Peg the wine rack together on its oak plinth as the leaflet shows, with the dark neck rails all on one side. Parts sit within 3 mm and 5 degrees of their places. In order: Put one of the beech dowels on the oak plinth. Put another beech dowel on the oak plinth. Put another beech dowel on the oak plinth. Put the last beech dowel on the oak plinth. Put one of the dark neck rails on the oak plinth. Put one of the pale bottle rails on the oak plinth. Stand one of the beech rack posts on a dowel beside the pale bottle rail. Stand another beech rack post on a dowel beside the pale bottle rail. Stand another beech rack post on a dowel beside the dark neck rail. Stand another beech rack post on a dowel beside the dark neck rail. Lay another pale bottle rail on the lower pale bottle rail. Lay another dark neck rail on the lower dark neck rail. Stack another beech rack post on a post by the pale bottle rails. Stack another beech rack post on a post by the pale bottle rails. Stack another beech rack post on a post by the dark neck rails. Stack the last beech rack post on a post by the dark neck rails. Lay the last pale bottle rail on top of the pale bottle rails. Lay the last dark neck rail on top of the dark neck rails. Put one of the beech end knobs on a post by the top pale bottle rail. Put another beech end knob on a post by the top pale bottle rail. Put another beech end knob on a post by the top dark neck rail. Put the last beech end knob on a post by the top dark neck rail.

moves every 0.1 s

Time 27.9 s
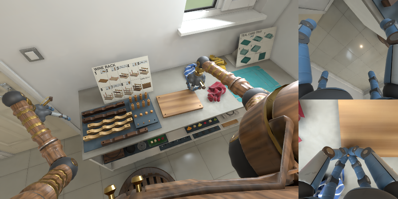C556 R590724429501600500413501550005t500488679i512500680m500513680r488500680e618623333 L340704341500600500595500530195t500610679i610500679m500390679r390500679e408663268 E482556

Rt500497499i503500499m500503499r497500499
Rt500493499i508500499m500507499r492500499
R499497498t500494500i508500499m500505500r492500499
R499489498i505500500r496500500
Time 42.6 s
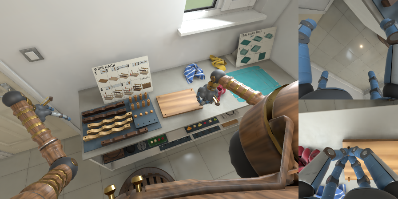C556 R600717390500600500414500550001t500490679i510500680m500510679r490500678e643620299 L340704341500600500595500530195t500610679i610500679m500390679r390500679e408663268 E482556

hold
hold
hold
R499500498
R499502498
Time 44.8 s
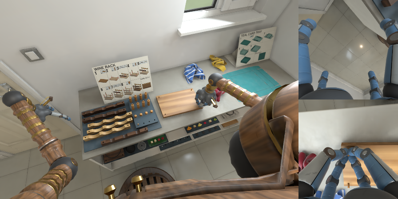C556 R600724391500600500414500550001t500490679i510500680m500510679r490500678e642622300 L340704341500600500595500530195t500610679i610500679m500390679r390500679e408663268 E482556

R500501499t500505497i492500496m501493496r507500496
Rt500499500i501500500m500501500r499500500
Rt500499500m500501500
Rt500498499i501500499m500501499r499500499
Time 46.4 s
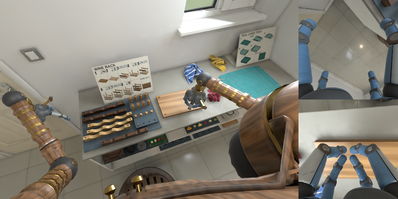C556 R577714382500600500413500550018t500481679i519500678m500519679r481500679e639625302 L340704341500600500595500530195t500610679i610500679m500390679r390500679e408663268 E482556

R451498482
R451499482
R451499482
R450499482
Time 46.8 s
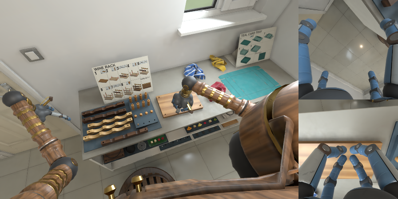C556 R555714375500600500413500550018t500481679i519500678m500519679r481500679e632631307 L340704341500600500595500530195t500610679i610500679m500390679r390500679e408663268 E482556

R450499482
R450500482
R451500482
R451500482
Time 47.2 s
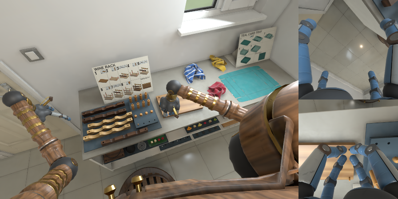C556 R530714366500600500413500550018t500481679i519500678m500519679r481500679e620639313 L340704341500600500595500530195t500610679i610500679m500390679r390500679e408663268 E482556

R451500482
R451500482
R451500482e464513517
R452500482
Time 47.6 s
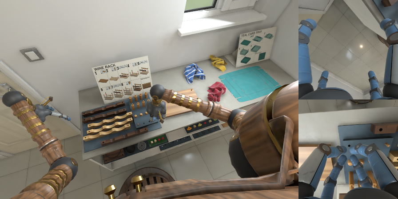C556 R508714359500600500413500550018t500481679i519500678m500519679r481500679e605646320 L340704341500600500595500530195t500610679i610500679m500390679r390500679e408663268 E482556

R452500482
R453500482
R455500483
R464500486
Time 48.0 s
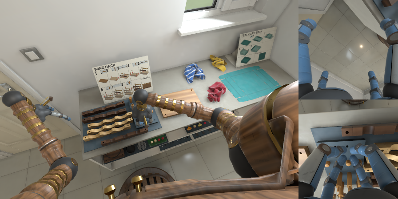C556 R487714351501600500413501550018t500481679i519500678m500519679r481500679e587651325 L340704341500600500595500530195t500610679i610500679m500390679r390500679e409663268 E482556

R476500491
R489500495
hold
hold
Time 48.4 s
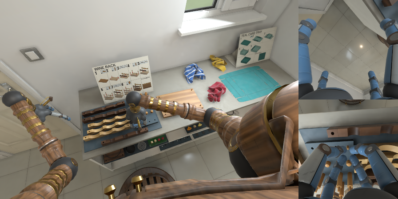C556 R480714349501600500413501550018t500481679i519500678m500519679r481500679e582653325 L340704341500600500595500530195t500610679i610500679m500390679r390500679e409663268 E482556

hold
hold
R500499499
R500504500
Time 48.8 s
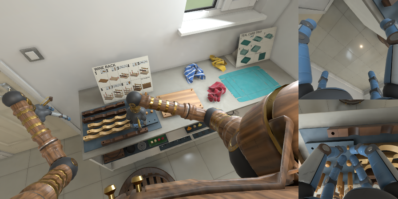C556 R480714349500600500413500550018t500481679i519500678m500519679r481500679e582653325 L340704341500600500595500530195t500610679i610500679m500390679r390500679e409663268 E482556

R501513501
R501519501
R501520500
R501515499t500505500i496500500m500495500r505500500
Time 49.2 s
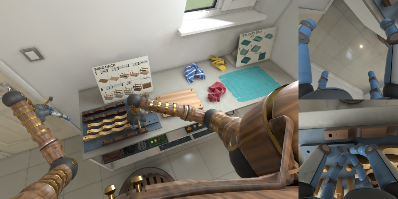C556 R480722349500600500413500550018t500481679i519500678m500519679r481500679e581654324 L340704341500600500595500530195t500610679i610500679m500390679r390500679e408663268 E482556

R501507499
R501502499t500505500i496500500m500495500r505500500
Rt500505500i495500500m500495500r505500500
Rt500505500i495500500m500495500r505500500
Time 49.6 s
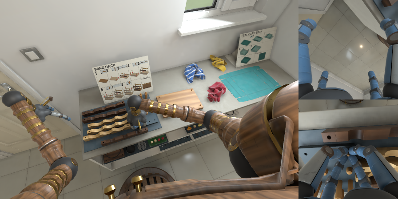C556 R480724349500600500413500550007t500487679i515500679m500514679r486500679e581654323 L340704341500600500595500530195t500610679i610500679m500390679r390500679e409663268 E482556

Rt500505500i495500500m500494500r506500500
R501493500t500500499i494500499m500499499r504500499
R501482499t500506496i493500496m500492495r508500495
R505475501t500514491i481500488m500479487r520500487
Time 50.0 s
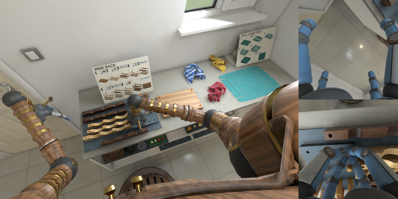C556 R480721350500600500413500550005t500488680i512500680m500513680r488500680e582654324 L340704341500600500595500530195t500610679i610500679m500390679r390500679e409663268 E482556

R514477505t500522487i472500479m500469479r530500479e509491509
R526484511t500523485i469500477m500467476r532500476
R538492516
R545498519r531500477
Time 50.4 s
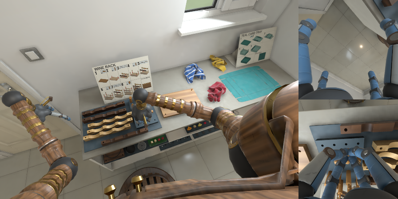C556 R491713354500600500413499550001t500490679i511500678m500511679r490500679e591650324 L340704341500600500595500530195t500610679i610500679m500390679r390500679e409663268 E482556

R548501520
R547503521
R547505520
R546505520500500499500
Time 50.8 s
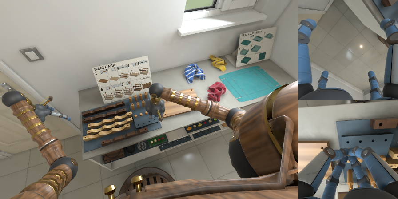C556 R509714362499600500413499550001t500490679i511500678m500511679r490500679e607645320 L340704341500600500595500530195t500610679i610500679m500390679r390500679e408663268 E482556

R545505519
R538504516
R529503512
R518501507
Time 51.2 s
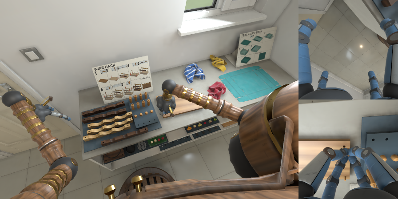C556 R528716371500600500413500550001t500490679i511500678m500511679r490500679e617640315 L340704341500600500595500530195t500610679i610500679m500390679r390500679e408663268 E482556

R507500502
Re500496505
hold
hold
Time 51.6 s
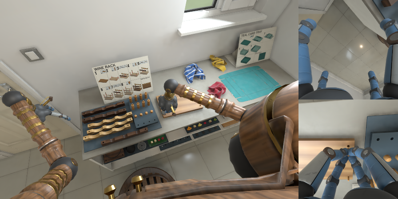C556 R530717372500600500413500550001t500490679i511500678m500511679r490500679e618639316 L340704341500600500595500530195t500610679i610500679m500390679r390500679e408663268 E482556

R500500498
R500502498
R499504498
R499505497
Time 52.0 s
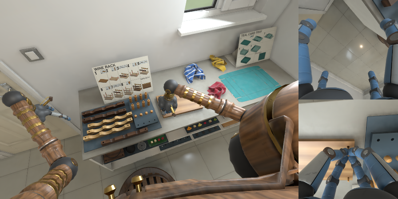C556 R530718372500600500413500550001t500490679i511500678m500511679r490500679e618639316 L340704341500600500595500530195t500610679i610500679m500390679r390500679e408663268 E482556

R500505497
R501504498
R500504499
R500504499
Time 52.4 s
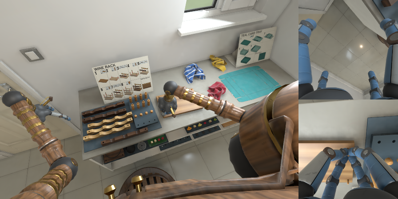C556 R530720371500600500413500550001t500490679i511500678m500511679r490500679e617640315 L340704341500600500595500530195t500610679i610500679m500390679r390500679e408663268 E482556

R500504499
R500504499
R500504499
R500504499
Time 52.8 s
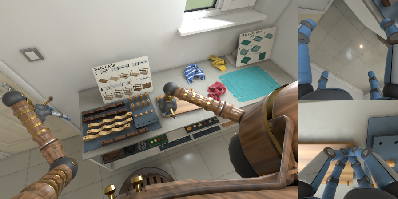C556 R530722371500600500413500550001t500490679i511500678m500511679r490500679e617641315 L340704341500600500595500530195t500610679i610500679m500390679r390500679e408663268 E482556

R499504499
R500505499
R500504499
hold
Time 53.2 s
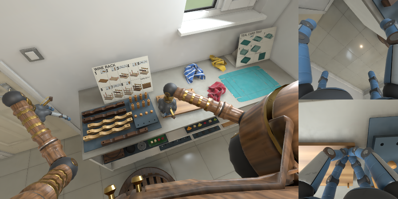C556 R530724371500600500413500550001t500490679i511500678m500511679r490500679e617641314 L340704341500600500595500530195t500610679i610500679m500390679r390500679e408663268 E482556

hold
Rt500512493i482499489m500481488r518500489
R500501499t500501499i498500499m500498499r502500499
Rt500499500i501500500m500501500r499500500
Rt500499500i501500500m500501500r499500500
R500501499t500499499i501500499m500502499r499500499
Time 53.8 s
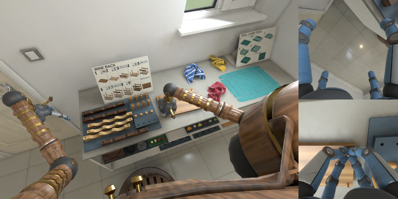C556 R530724371500600500413500550005t500487679i513500679m500512679r488499679e617641314 L340704341500600500595500530195t500610679i610500679m500390679r390500679e408663268 E482556

Rt500498499i502500499m500502499r498500499
Rt500494499i507500499m500507499r493500499
R500498499t500493500i507500500m500506500r493501500
R500490499t500496501i504500501r495501501
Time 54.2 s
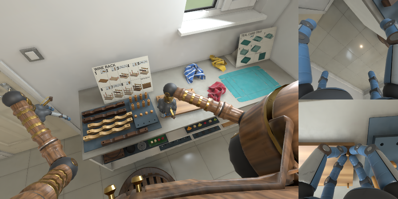C556 R530724371500600500413500550017t500481678i519500678m500518678r482500678e617641314 L340704341500600500595500530195t500610679i610500679m500390679r390500679e408663268 E482556

R498482499t500497501i503500501m500504501r496500501
R488479498t500493500i507500500m500508500r492500500
R476479498t500488500i512500500m500513500r488500500
R462482498i511500500r489500500
